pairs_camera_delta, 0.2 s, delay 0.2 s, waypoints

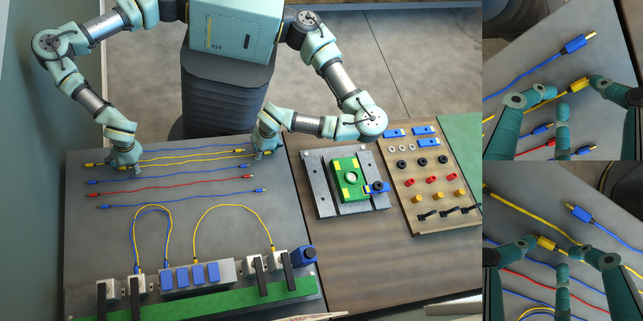R -371 16 1172, -17 43 89, 97 -10 23, 38, tips 0 -47 147, 15 9 147, -15 9 146. L 70 -32 1265, -10 42 90, 98 -11 16, 38, tips 0 47 147, 15 -9 147, -15 -8 147. Base. Camera 1134, 13 -42 -90

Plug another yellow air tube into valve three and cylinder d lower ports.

R: position x=-1 y=+1 z=+3 grip=-1 thumb thumb_x=+0 thumb_y=+0 thumb_z=-1 index index_x=+0 index_y=+0 index_z=+0 middle middle_x=+0 middle_y=+0 middle_z=+1 | L: position x=+0 y=+2 z=+4 rotation rx=+0.0 ry=+0.0 rz=+0.0 grip=-1 index index_x=+0 index_y=+0 index_z=+0 middle middle_x=+0 middle_y=+0 middle_z=+0 | base forward=+0 left=-1 turn_left=+0.0
